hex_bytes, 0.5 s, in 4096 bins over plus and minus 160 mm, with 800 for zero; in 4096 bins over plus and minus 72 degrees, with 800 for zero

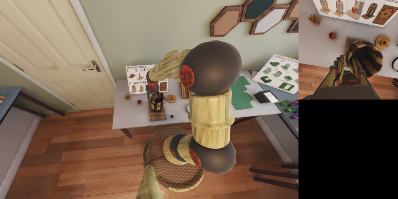R 25 734 424, 0 100 -1, 95 0 31, 29. Base. Camera 942, 0 87 50, 100 0 0

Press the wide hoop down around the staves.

8007FC80F7FC7FC800E3C800800800
